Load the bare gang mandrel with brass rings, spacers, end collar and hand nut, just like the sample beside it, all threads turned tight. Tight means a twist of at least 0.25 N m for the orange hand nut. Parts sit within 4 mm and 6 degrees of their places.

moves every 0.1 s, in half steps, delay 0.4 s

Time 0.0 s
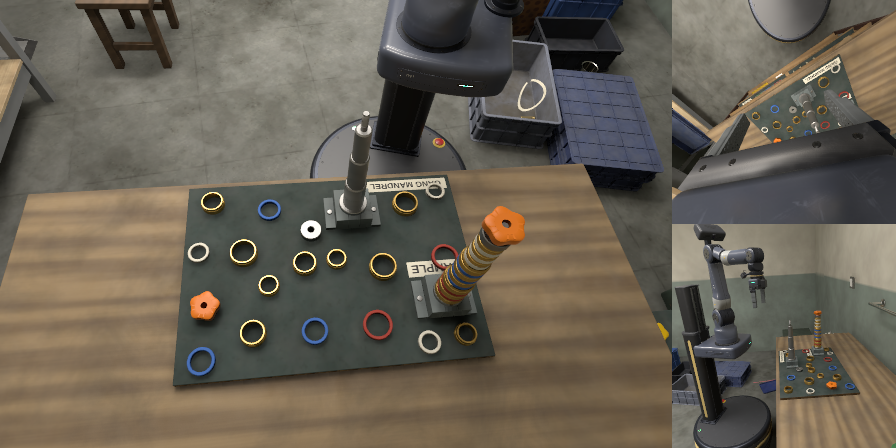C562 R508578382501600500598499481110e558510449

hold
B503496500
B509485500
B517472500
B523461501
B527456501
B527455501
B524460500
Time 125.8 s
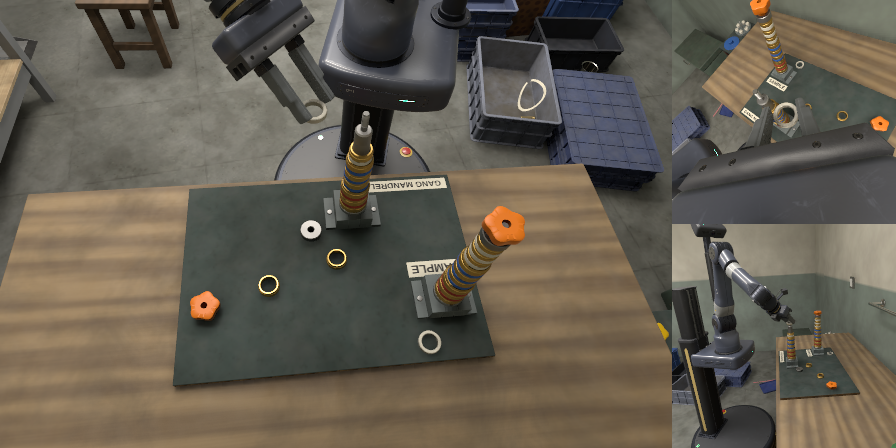C562 R503594345563565457444500417035e515512425

R504506498
hold
R500500500
hold
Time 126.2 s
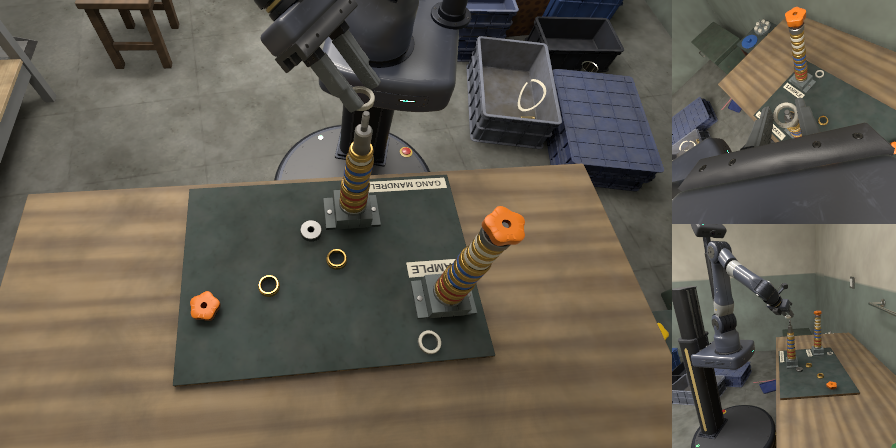C562 R514594345566564461449500414035e518511427

R500502500
R503512499
R507526497
R507538497
R504542498
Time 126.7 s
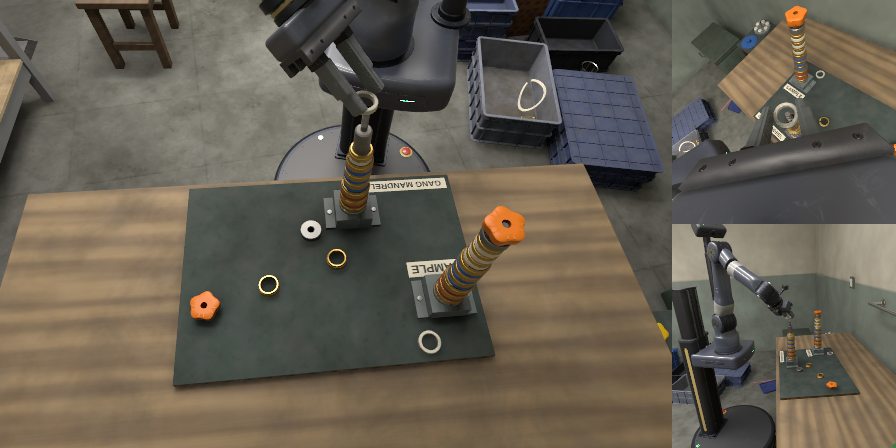C562 R515594345566564461449500414035e518511426

R501540498
R500538500
R499534502
R499536502
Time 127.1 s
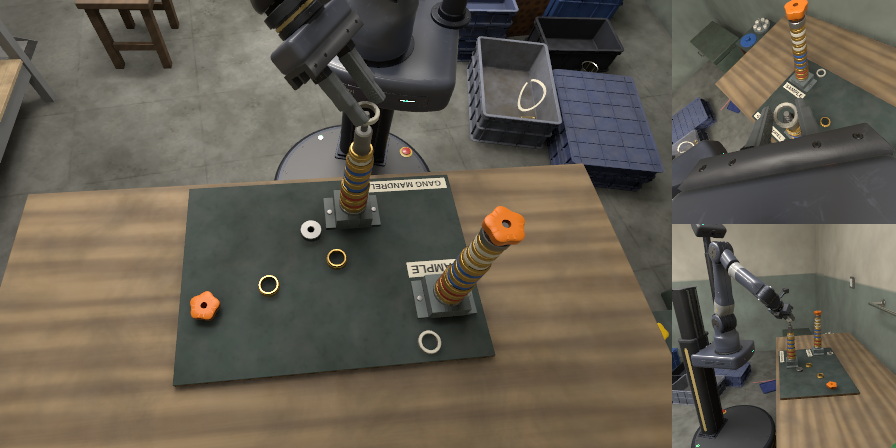C562 R516601344566564461449500414035e516512422

R499532502
R499526502
R499518502
R500510500500500500513
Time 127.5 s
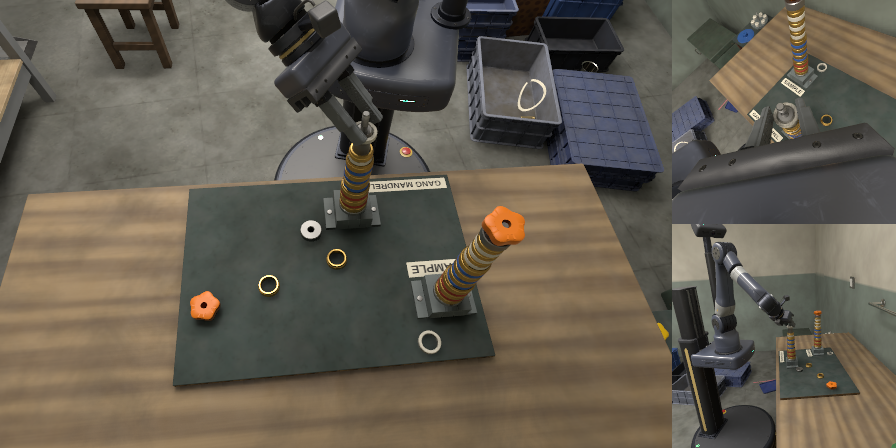C562 R516609344566564461449500414035e512514418

R500504500
hold
hold
hold
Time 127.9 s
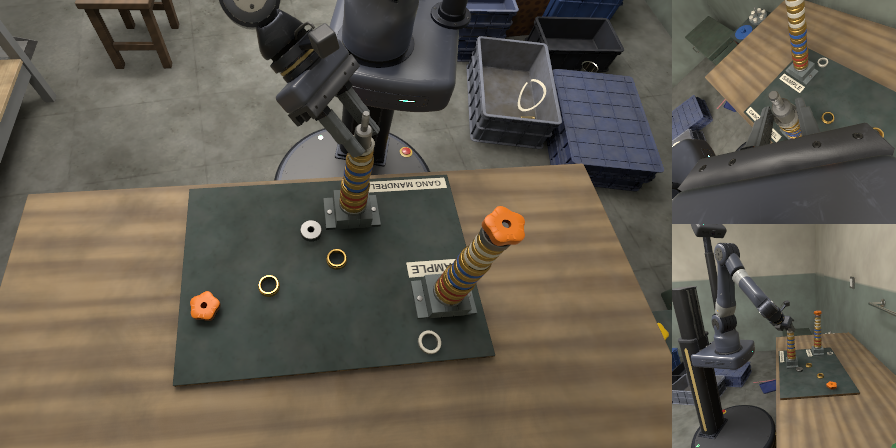C562 R516615344566564461449500414035e510515415

hold
R492494504
R482490510
R459488511
R438492507502502501500
R426514485502508501500
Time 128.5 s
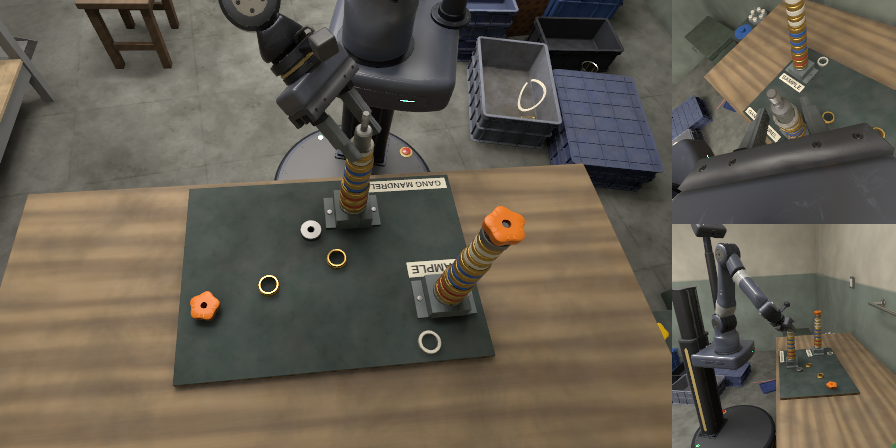C562 R516615344566564461449500414048e510515415

R427540462500514500500
R441556444500516500500
R453562433500516500500
R461564429500514500500
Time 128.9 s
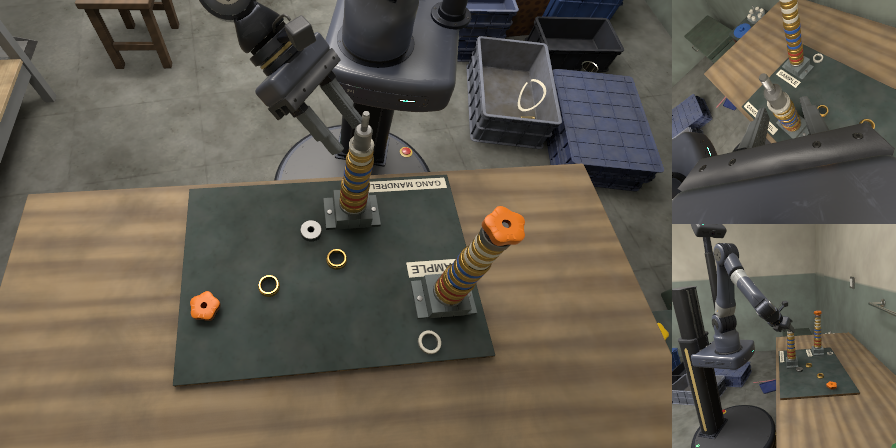C562 R508613346565564460448500415048e508515415

R462566427499514502500
R465564426499514502500
R468564429499514502500
R468566431497514501500
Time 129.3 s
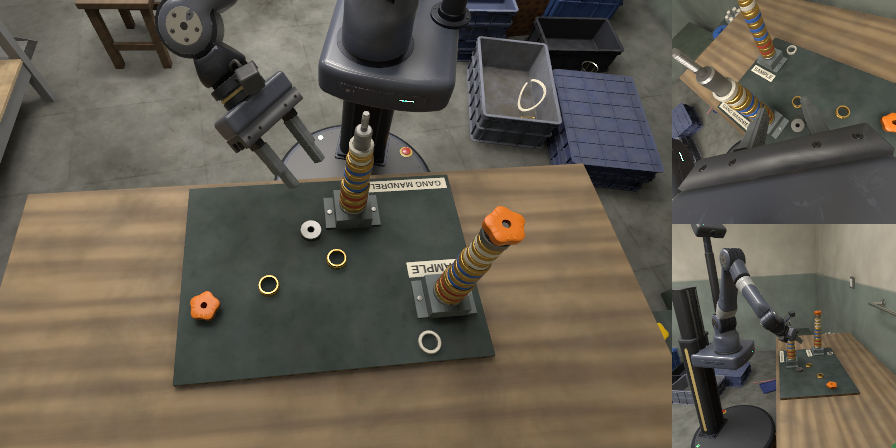C562 R493626333561564453438501421048e493526401

R471566438498512499500
R477556454500508500500
R485546468
R494530484499502502500
